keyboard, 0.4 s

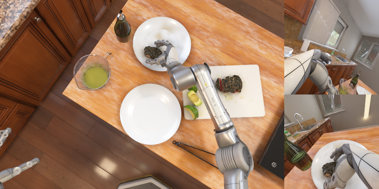R 63 1036 388, -69 66 28, 48 14 86, 76, tips 11 5 134, 25 98 135, 6 97 135, -11 43 71. L -352 778 -11, 60 41 69, 66 24 -71, 104, tips 9 10 133, 25 -112 135, 6 -113 135, -11 -113 131. Camera 1081, 1 98 19, 100 -1 0

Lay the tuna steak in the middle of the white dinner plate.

R> a2 f15 w1 x10 thumb 0 5 0 index 0 -2 0 middle 0 -3 0 ring 0 0 -2
